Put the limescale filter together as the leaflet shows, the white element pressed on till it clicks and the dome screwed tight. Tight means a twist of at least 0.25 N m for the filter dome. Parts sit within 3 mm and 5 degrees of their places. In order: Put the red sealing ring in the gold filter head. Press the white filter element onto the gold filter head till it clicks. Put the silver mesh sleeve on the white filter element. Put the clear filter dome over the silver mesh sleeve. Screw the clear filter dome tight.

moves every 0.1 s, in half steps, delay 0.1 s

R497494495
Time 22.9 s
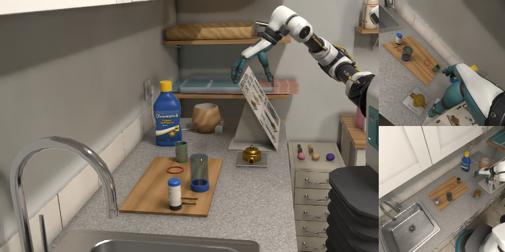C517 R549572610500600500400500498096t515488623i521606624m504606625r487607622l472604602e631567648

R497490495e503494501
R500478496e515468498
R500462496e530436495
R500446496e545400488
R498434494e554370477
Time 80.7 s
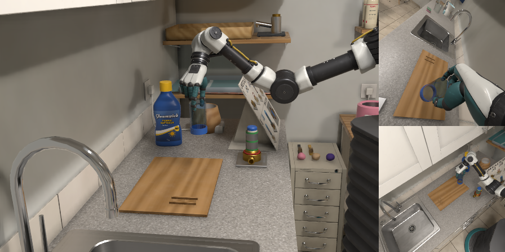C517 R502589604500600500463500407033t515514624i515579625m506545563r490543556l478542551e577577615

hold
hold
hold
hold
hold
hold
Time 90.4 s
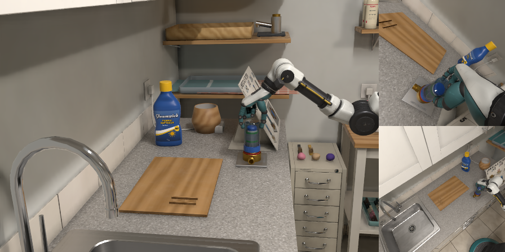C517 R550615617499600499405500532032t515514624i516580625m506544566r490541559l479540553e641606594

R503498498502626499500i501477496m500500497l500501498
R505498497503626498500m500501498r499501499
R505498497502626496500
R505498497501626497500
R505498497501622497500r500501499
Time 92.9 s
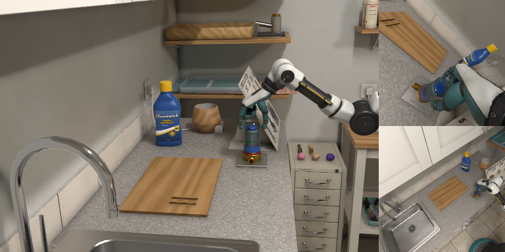C517 R550615617500600501401500488045t516506624i515588626m506543574r490540566l478539560e642604604

R502494499497378499500
R501494497497382499500
R502494499497390499500
R502494496497404499500t499504500i500496500
R503494498498436501500
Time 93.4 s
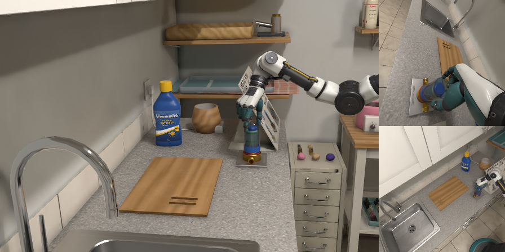C517 R550615617500600500450500413044t515506624i515587626m506543574r490540566l478539560e630587610

R502494496500468500500t500504500i500496500
Rt500504500i500496500
Ri500495500
Rt500504500i500495500
R503496498t500498500i500495500
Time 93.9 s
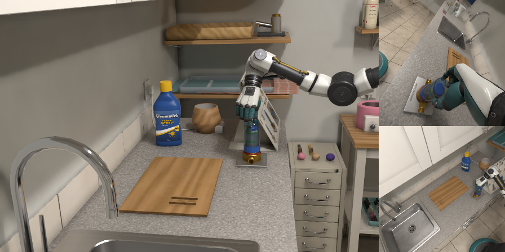C517 R550615617500600500463500407035t515511624i515580626m506543574r490540566l478539560e627582609

Rt501503500
R503496498500520500500t501512499i501488499m500500497r500500498l501501498
R504496499500552500500t501520498i502481497r500500497
R504496499500582500500t501520497i502481496m500500497r500500497l501500497
R503496498501602502500t502522497i502478496m500500497r500500497l500500497
R503498498501616502500i502477495m500500497r500500497
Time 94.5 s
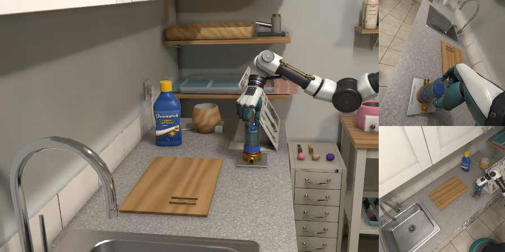C517 R550615617500600500432500426033t514513624i515579626m506543571r490540563l479539557e636594611

R503498498501622502500t503520497i502478496m500500497r500500497l500500498
R503498498500626500500m500500497r500500497l500501498
R503498498500626500500
R503498498500626500500m500500497r500501497l500501498
R505498497502626499500
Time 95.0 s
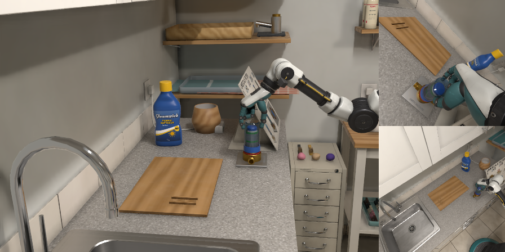C517 R550615617500600499401500517032t515514624i515579626m506543566r490540559l478541553e641606596

R505498497502624499500
R505498497503626498500t501519497m500501498r499501499l500501498
R505498497502626499500
R504498495501626497500
R504498495501624497500m500501499r500501499
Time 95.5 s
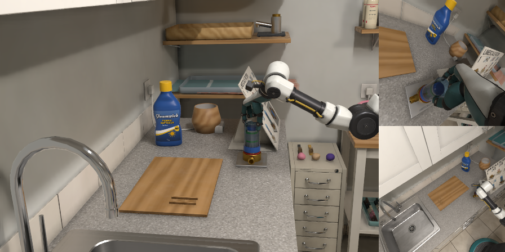C517 R550615617498600499463500593033t516514624i515579626m506544563r490542556l478542551e630599578

R504498495501612497500
R504498495501598497500
R505498494501584497500t500515498i501483497
R507496495501554497500t500505500i500494500
Rt500499500i500501500
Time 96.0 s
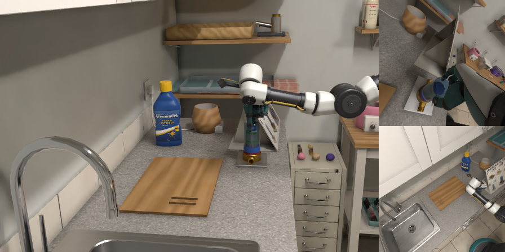C517 R550615617499600501543500590033t516514624i515580626m506545562r490543556l478542551e617579577

Rt500497500i500503500
R504498495498492501500t500495500i500505500
R502498496498464501500t499492500i500507500m500499505r500499504l500498504
R501496497500436500500t499495500i500505500m500499506l500499503
R503496498502414499500m500500506r500498507l501498505
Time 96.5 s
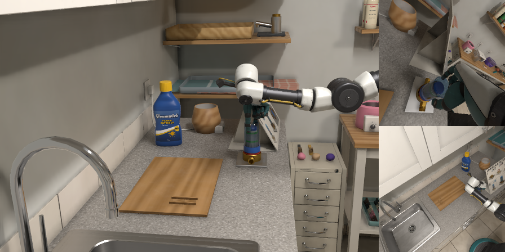C517 R550615617499600500536501593044t516507625i515587626m506544565r490542558l478541553e620585576

R503496498500398500500m500500506r500499504l501499503
R503496498500384500500i500499500m500499505r500500504
R503496501500378500500m500499504r500500502l500500502
R502496499501376502500r500500502
R503496498501376502500r500500502l500500502
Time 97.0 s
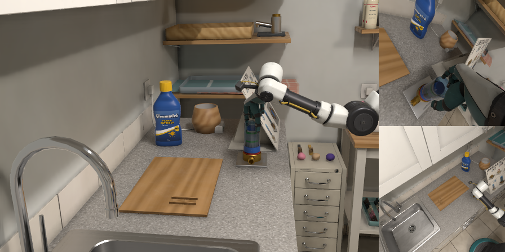C517 R550615617500600499450501587045t515506625i515587626m506543573r490541564l478539557e634603582

R502496496501378502500
R503496498500378500500l501500501
R501496497500376500500l501500501
R501494497499378498500
R503496498497378499500
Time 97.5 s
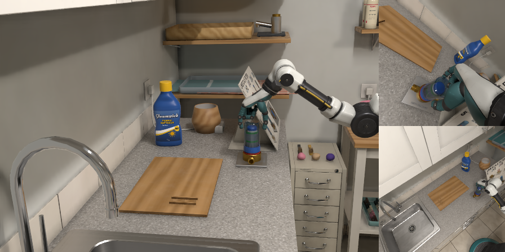C517 R550615617500600501400500504045t515506625i515587626m506543574r490541566l479539559e642604602

R503496498497378499500
R502496499497380499500
R502494499497388499500
R502494499497396499500t500501500
R503494498497424499500t500504500i500497500
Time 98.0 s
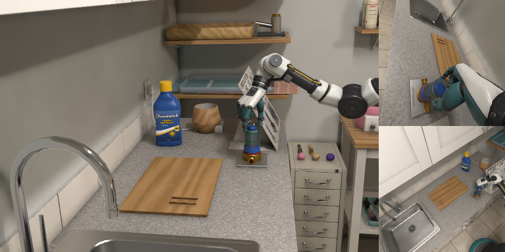C517 R550615617500600501440501420045t515506625i515587626m506543574r490541566l479539559e631588610

R504492495498460501500
R505494497500486500500t500504500i500497500
Rt500503500i500496500
R503496498500498500500t500503500
Rt500503500i500496500
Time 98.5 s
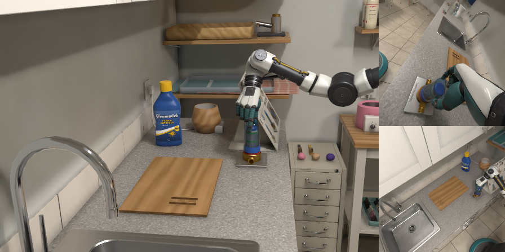C517 R550615617500600500463500407037t515511625i515582626m506543574r490541566l479539559e627582609

R502498499500522500500t500503500i500495500
R502496499502556499500t500499500
R503498498500584500500t500504499i500496499
R505496497501602502500t501513499i500489498m500500498r500500498l500500498
R503498498501616502500t502520498i502481497m500500497r500500497
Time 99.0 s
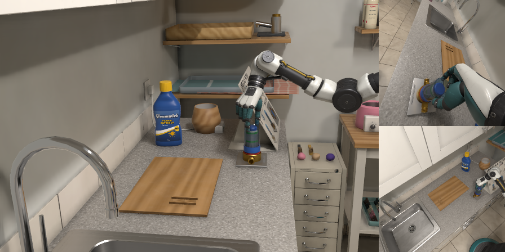C517 R550615617500600500432500427035t514512624i515579625m506543574r490541566l479539559e637594611

R502496496500622500500t502519498i502480497m500500497l501500497
R502496496498624501500t502520497i502477496m500500497r500500497
R502496496500626500500m500500497r500500497l501501498
R503496498500628500500t503519497m500500497l500500498
R503498498502626499500m500500497r500500497l500500498
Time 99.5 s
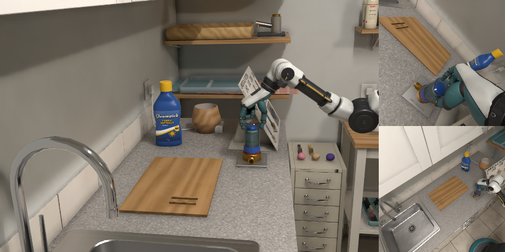C517 R550615617500600499402500518032t514515624i515580625m506543569r490541561l479540555e641606595

R503498498502626499500
R505496497503624498500m500500497r500501497l500501498
R505498497502626499500
R505498497501626497500
R505498497501624497500t500519497m500501498r500501498l500501499
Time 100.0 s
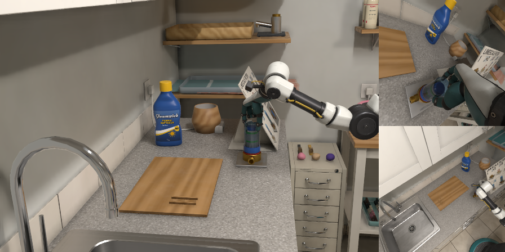C517 R550615617498600499464500593032t517515624i516580625m506544565r490541558l479541552e630599578

R505496497501612497500
R504496495501598497500
R504498495501582497500t499514498i501484498
R505496497501552497500t500504500i500495500
R507496495t500499500i500501500m500500501r500500501
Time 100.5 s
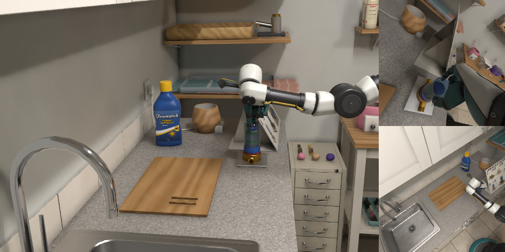C517 R550615617499600501544500590033t516514624i516580625m506545563r490542556l478541552e616578577

R507498495500502500500t500497500i500503500
R505498497498490501500t500495500i500505500l500500501
R502496496498462501500t499492500i500507500m500499505r500499502l500500503
R501494497500432500500t499495500i500504500m500500506r500497504l500499503
R503498498502412499500t499498500m500500506r500499506l501498505
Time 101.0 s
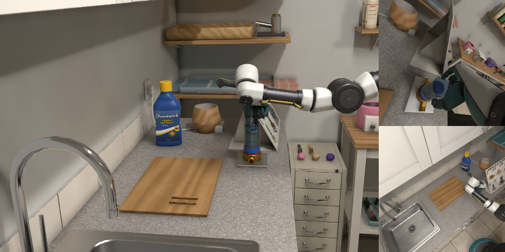C517 R550615617499600500535501594043t516507625i516587626m506544566r490541558l478541553e620586576

R503496498500396500500t499500500m500500506
R503496498500384500500r500501503l500500502
R503496498500378500500i499500500r500500502l500500502
R503496501503378501500r500500502
R502496499501376502500m500500501
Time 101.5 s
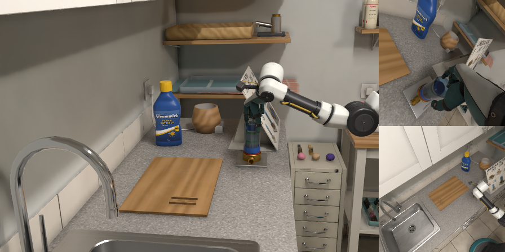C517 R550615617500600500449501586045t515506625i515587626m506544574r491540565l479540558e634604582

R502496499500376500500
R502496496500376500500
R502496496500376500500
R502496496498378501500
R502496499497378499500
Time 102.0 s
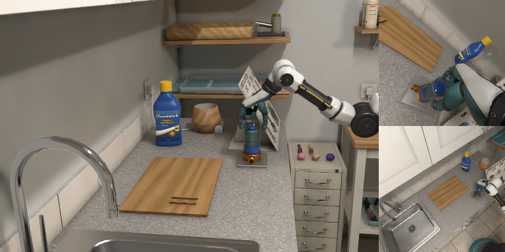C517 R550616617500600502400500502045t515506625i515587626m506544574r490540565l479539559e642604602

R502494499497376499500
R502494499497380499500
R502494499497388499500
R502494499497400499500t500502500i501498500
R502494496497428499500t500503500i501496500
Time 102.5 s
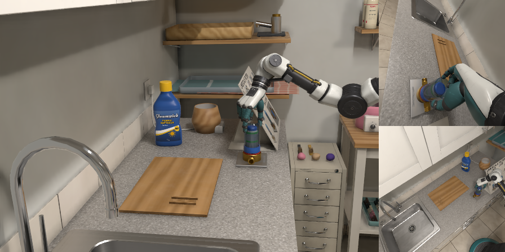C517 R550616617500600501441501419044t515506625i515587626m506544574r490540565l479539559e631588610

R504494495500462500500t500503500i500496500
Rt500503500i500496500
Rt500503500i500496500
Rt500503500i500495500
Rt500503500i500495500
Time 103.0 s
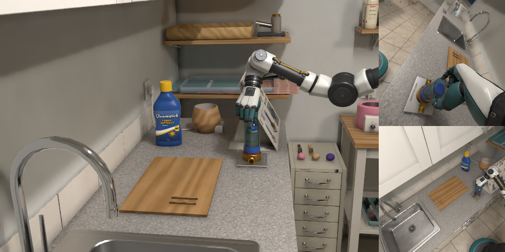C517 R550615617500600500463500407037t515511625i515581626m506544574r490540565l479539559e627583609

Rt500503500i499500500
R502496499500514500500t500501500i500498500
R503496498500546500500t500509499i501490499m500500498r500500499l500500499
R503498498500576500500t501516498i502483497m500500497r500500497l500500497
R505498497500600500500t502520497i502480496m500500497l501500497
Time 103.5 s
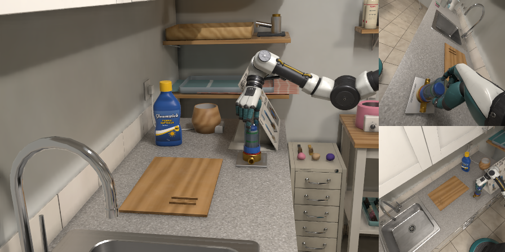C517 R550615617500600501440501420033t514513624i515579625m506544573r491540564l479539558e633590611

R505496497500612500500m500500497r500500497
R505496497500620500500t503520497i502478496m500500497r499500497l501501498
R502496496501624502500m500500497l500500498
R502496496501626502500m500500497r500500497l500500498
R504496495501626502500m500500497l500500498
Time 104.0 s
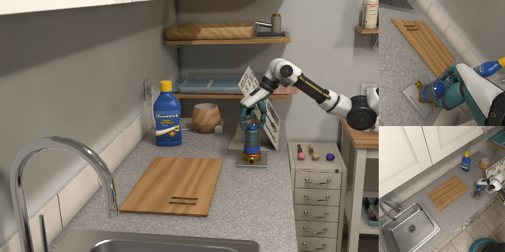C517 R550615617500600500400500503032t514514624i516579625m506544568r490540560l479540554e642605601

R505498497500626500500m500500497r500501497l500501498
R505498497502624499500
R505498497501626497500t503518497m500500497l500501498
R504498495502624496500i501477496m500501498r500501499
R504498495501624497500
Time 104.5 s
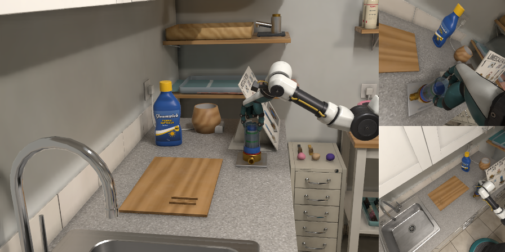C517 R550615617499600499450501587032t516515624i516580625m506544563r490541557l478541551e633603581

R504498495502626499500
R504498495502616499500r499501499l500501500
R504496495501602497500
R504498495501588497500t500516498i502481497r500501499
R505496497501560497500t500507499i501492499r501500500
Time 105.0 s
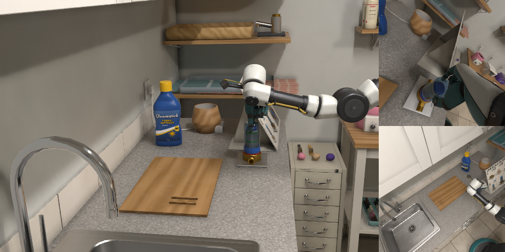C517 R550616617499600500536500593033t517515624i515580625m506545563r490543556l478542551e619583577

Rt500499500i500501500l500499500
Rt500497500i500503500
R505496497500496500500t500496500i499504500
R503496498498472501500t499492500i500507500m500499504r500499504l500500501
R502496496500440500500t499494500i500505500m500499507l501498506
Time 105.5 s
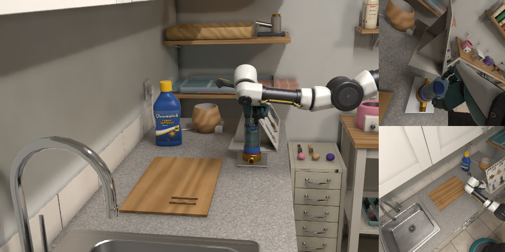C517 R550615617500600500543500590041t516509624i515585625m506544564r491542557l478541551e617580577

R503498498500416500500t499497500m500499507r500497504l501499504
R503496498500400500500m500500506r499499505
R502496499500388500500m500500504l501499503
R502496499501380502500r500501503
R503496498501378502500r500500502
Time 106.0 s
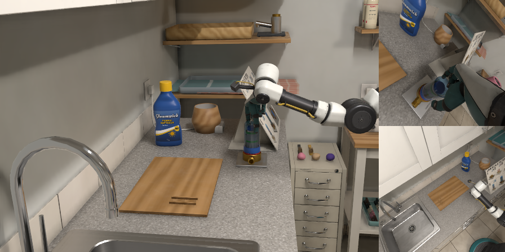C517 R550616617500600499463501593045t515506624i515588625m506543573r490540564l479539558e631600579

R503496498501376502500m500500501r500500502l500500502
R502496499500376500500
R502496499500376500500
R501496497500378500500
R502496496500378500500
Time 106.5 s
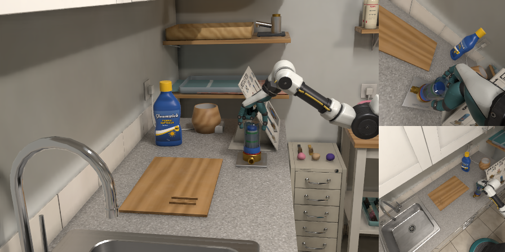C517 R550616617500600501402500518045t515506624i515588625m506543574r490540566l479539559e641606597

R502496496499378498500
R503494498497376499500
R502494499497380499500
R502494499497386499500
R502494499497394499500
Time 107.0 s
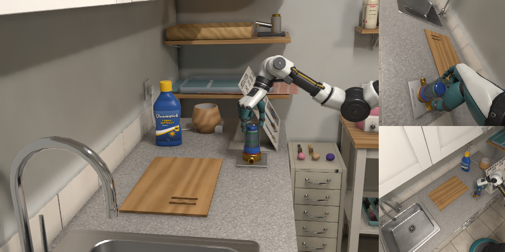C517 R550616617500600501431501428045t515506624i515588625m506543574r490540566l479539559e635593611

R503494498497418499500t500505500i500495500
R505494497498454501500
R505496497500482500500i500495500
Rt500504500i500495500
R503494498500498500500t500504500i500495500
